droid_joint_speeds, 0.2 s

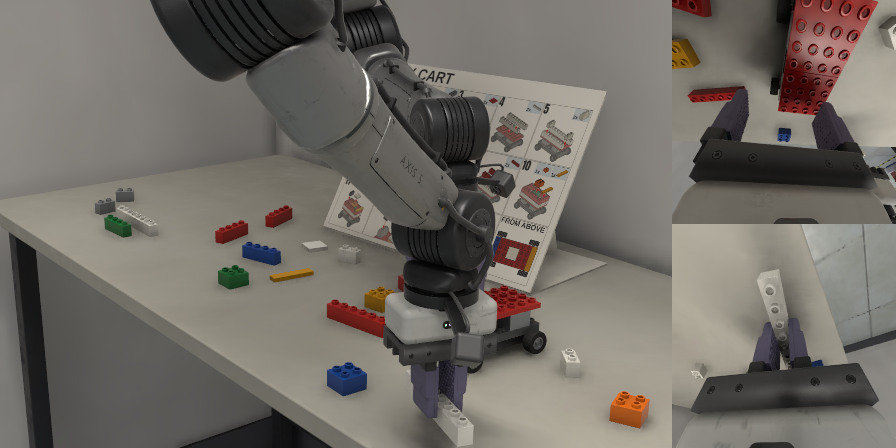R joints 31 46 -92 91 39 -51 -56, 309 -275 50, 0 0 -100, -86 -51 0, 15. L joints 11 4 -63 84 11 -85 -74, 286 -51 93, 1 -1 -100, 70 -72 1, 80. Torso joints 589. Base. Camera 404 -1137 488, -21 93 -29, 97 22 0

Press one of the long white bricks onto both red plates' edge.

[-0.05, -0.02, 0.27, 0.35, -0.07, -0.45, 0.88, 1.00, -0.34, 0.51, -0.18, 0.84, -0.10, -0.22, -0.25, 0.15, 0.001, 0.000, 0.000, 0.00]
